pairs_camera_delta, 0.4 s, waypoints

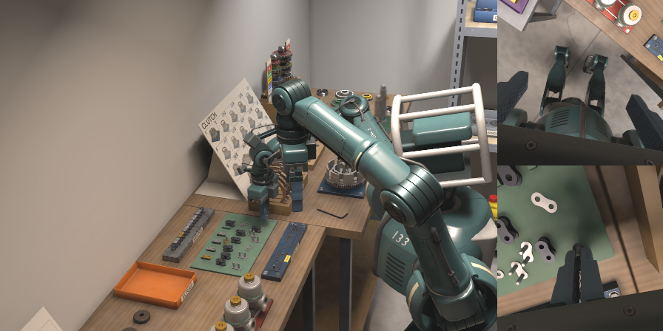R 49 152 1995, 6 88 48, 50 -44 74, 4. L 94 51 1347, 6 87 48, -4 -48 88, 110. Base. Camera 1140, -6 -87 -48

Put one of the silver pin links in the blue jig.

R: position x=+22 y=+4 z=-22 rotation rx=+2.0 ry=+28.6 rz=+15.3 grip=-4 | L: position x=+0 y=+0 z=+0 | base forward=-1 left=+0 turn_left=+0.0
